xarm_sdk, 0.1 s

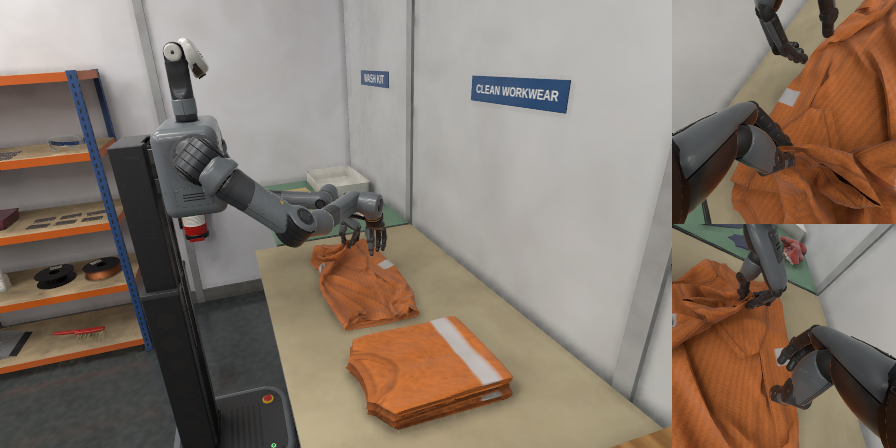R 605 25 123, -7 -13 -99, 51 85 -14, 34, tips 17 22 124, 26 73 125, 6 72 125, -15 72 121. L 556 190 80, -14 5 -99, -92 36 15, 0, tips 17 -33 125, 24 -51 125, 6 -49 125, -13 -48 121. Base. Camera 181 -1274 791, 20 90 -38, 97 -24 -6
right.set_servo_cartesian([604.9, 24.6, 123.5, -171.9, 0.5, 149.0])
right.set_gripper_position(302)
right.move_thumb(16.8, 21.7, 123.7)
right.move_index(25.9, 72.6, 125.1)
right.move_middle(5.6, 72.0, 124.6)
right.move_ring(-14.8, 72.0, 120.9)
left.set_servo_cartesian([555.9, 190.3, 79.7, 171.6, -0.5, -111.3])
left.set_gripper_position(0)
left.move_thumb(16.5, -33.4, 124.6)
left.move_index(23.8, -50.5, 124.9)
left.move_middle(5.6, -49.2, 125.4)
left.move_ring(-12.6, -47.5, 121.4)
base.move(0.0, 0.0, 0.0)

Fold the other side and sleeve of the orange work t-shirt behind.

right.set_servo_cartesian([605.0, 24.5, 123.5, -171.9, 0.5, 149.0])
right.move_thumb(16.9, 21.8, 123.7)
right.move_index(26.1, 72.5, 125.1)
right.move_middle(5.6, 71.9, 124.7)
right.move_ring(-14.7, 71.5, 120.9)
left.set_servo_cartesian([569.5, 191.8, 75.6, 171.5, -0.5, -113.8])
left.set_gripper_position(2)
left.move_thumb(17.6, -49.1, 119.9)
left.move_index(22.8, -41.1, 121.2)
left.move_middle(5.6, -44.4, 123.0)
left.move_ring(-12.2, -48.2, 121.3)
